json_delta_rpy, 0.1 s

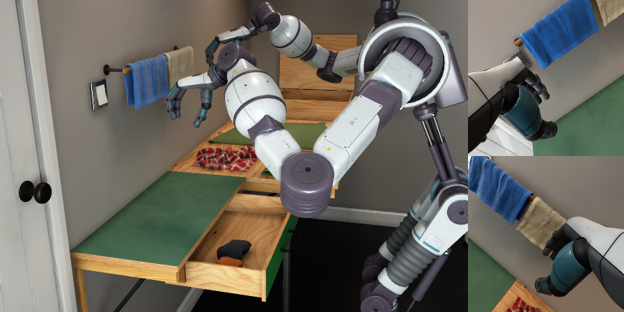R 703 -220 1215, 27 7 -96, 93 24 28, 52, tips 21 22 153, 30 94 155, 6 95 154. L 667 251 1129, 30 -4 -95, -94 13 -31, 52, tips 21 -22 153, 30 -94 155, 6 -94 155. Base. Camera 105 1658 1491, 27 -91 -31, -96 -28 -2

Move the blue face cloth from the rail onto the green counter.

{"right": {"position": {"x": 4.3, "y": 16.0, "z": 9.0}, "rotation": {"roll": 0.3, "pitch": -1.0, "yaw": -0.7}, "grip": 0.44}, "left": {"position": {"x": 7.5, "y": -4.9, "z": 17.1}, "rotation": {"roll": -0.1, "pitch": -0.8, "yaw": -0.3}, "grip": 0.44}}
